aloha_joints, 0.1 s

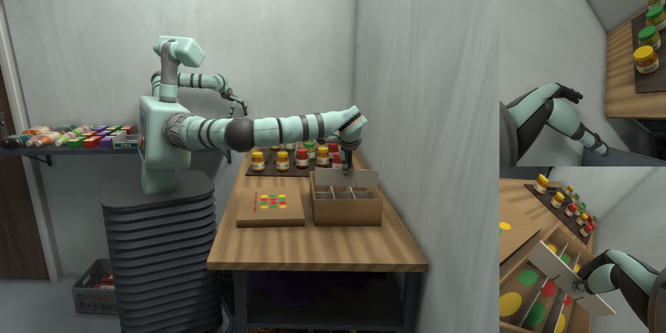R joints 51 95 -39 67 161 -91 -41, 488 -526 152, 2 3 -100, 61 79 4, 0, tips 13 35 105, 18 46 106, 4 47 105. L joints 89 111 -77 117 98 -68 69, 475 434 172, 0 0 -100, -97 -25 0, 81, tips 13 10 103, 18 -89 104, 3 -90 105. Torso joints 210. Base. Camera -169 -1490 546, 32 89 -31, 93 -35 -4
[1.547, 1.936, -1.344, 2.047, 1.708, -1.183, 1.197, 1.00, 0.013, 0.010, 0.103, 0.018, -0.089, 0.104, 0.003, -0.090, 0.105, 0.882, 1.667, -0.682, 1.166, 2.803, -1.594, -0.712, 0.00, 0.013, 0.035, 0.105, 0.018, 0.046, 0.106, 0.004, 0.047, 0.105, 0.210, 0.000, 0.000, 0.000]

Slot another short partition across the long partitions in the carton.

[1.547, 1.936, -1.344, 2.047, 1.708, -1.183, 1.197, 1.00, 0.013, 0.010, 0.103, 0.018, -0.089, 0.104, 0.003, -0.090, 0.105, 0.807, 1.674, -0.666, 1.175, 2.834, -1.528, -0.790, 0.00, 0.014, 0.042, 0.103, 0.017, 0.042, 0.104, 0.004, 0.046, 0.105, 0.210, 0.000, 0.000, 0.000]
